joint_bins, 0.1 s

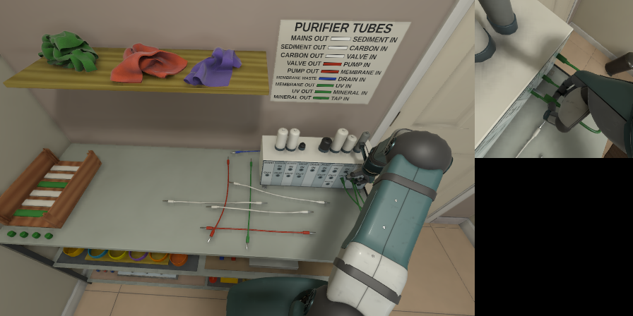R joints 33 56 82 31 62, 591 -299 935, 18 52 -84, 2 -85 -52, 1, tips 20 36 105, 18 58 109, 6 45 62. Torso joints 759. Base. Head 2 48. Camera 19 175 1710, 67 2 -74, 4 -100 0

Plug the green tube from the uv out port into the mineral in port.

128 129 125 129 127 0 128 128 128 128 128 128 128 128 128 128 128 128 128 128 128
